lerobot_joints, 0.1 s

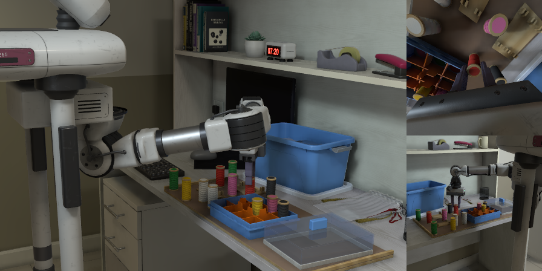R joints 43 102 -90 103 -79 88 -76, 735 75 87, 1 0 -100, 70 71 1, 30. Torso joints 524. Base. Camera -170 -1272 579, 47 86 -22, 88 -48 1
{"j1.pos": 43.5, "j2.pos": 101.7, "j3.pos": -89.6, "j4.pos": 103.2, "j5.pos": -79.2, "j6.pos": 87.5, "j7.pos": -75.7, "grip.pos": 27, "t1.pos": 523.8, "forward.pos": 0.0, "left.pos": 0.0, "turn_left.pos": 0.0}

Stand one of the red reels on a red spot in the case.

{"j1.pos": 43.6, "j2.pos": 104.2, "j3.pos": -86.6, "j4.pos": 101.9, "j5.pos": -76.2, "j6.pos": 90.2, "j7.pos": -76.5, "grip.pos": 24, "t1.pos": 523.8, "forward.pos": 0.0, "left.pos": 0.0, "turn_left.pos": 0.0}
